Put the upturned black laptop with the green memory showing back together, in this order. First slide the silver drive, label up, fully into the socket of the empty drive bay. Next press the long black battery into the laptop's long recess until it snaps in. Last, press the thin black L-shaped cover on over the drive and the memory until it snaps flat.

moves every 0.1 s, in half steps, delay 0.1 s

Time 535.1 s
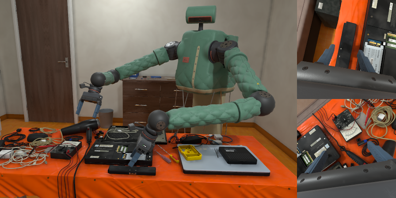C513 R417591533476585453411500546110e431555685 L485620463449586502504500600063e634558497

L502524504
L501506502
hold
hold
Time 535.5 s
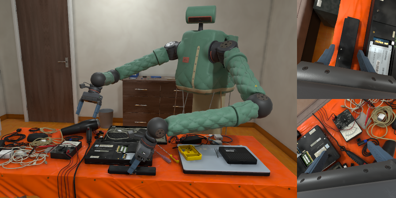C513 R417591533476585453411500546110e431555685 L485626463449586502504500600063e633560498

L499496503500500500470
hold
L501496502
hold
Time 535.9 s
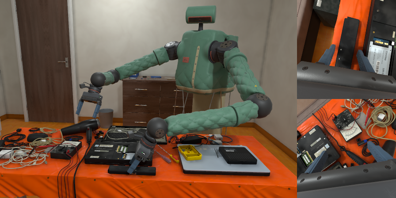C513 R417591533476585453411500546110e431555685 L484627463449586502504500600060e633560498

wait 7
L503496501
hold
hold
hold
